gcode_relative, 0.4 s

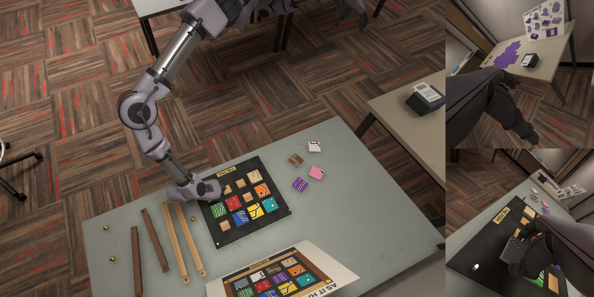R 92 -521 53, 0 0 -100, 69 72 0, 47, tips 15 16 124, 23 78 125, 5 78 125, -12 43 56, -28 40 51. L 410 340 311, 0 0 -100, -98 -18 0, 96, tips 15 12 123, 26 -105 124, 5 -106 125, -16 -106 122, -40 -102 103. Base. Camera 304 -801 1031, -22 44 -87, 92 38 -5

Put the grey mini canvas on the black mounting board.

T1 G91 G1 X0.8 Y-1.2 Z-14.2 A0.0 B0.0 C0.0 S32.3
